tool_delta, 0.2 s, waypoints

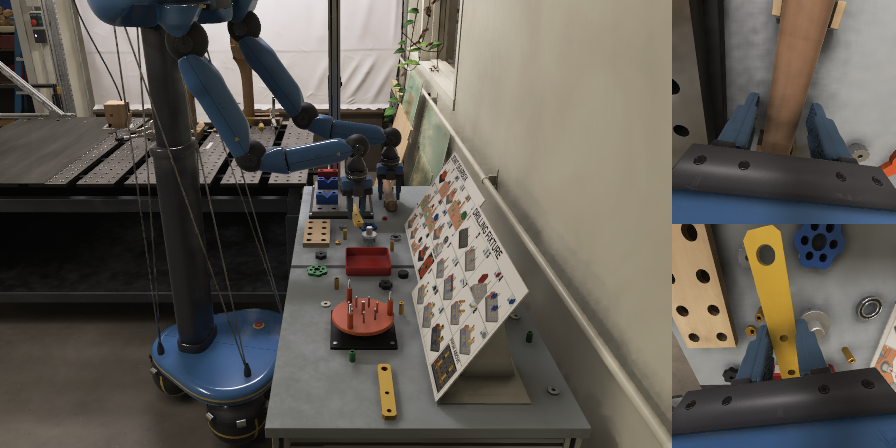R 61 710 1642, 0 100 0, 99 0 15, 28. L 197 774 1966, 0 100 0, 100 0 -1, 55. Base. Camera 798, 0 41 91, 100 0 0

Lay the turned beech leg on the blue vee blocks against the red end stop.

R500500499500500500472 L500500500500500500460 B500500500
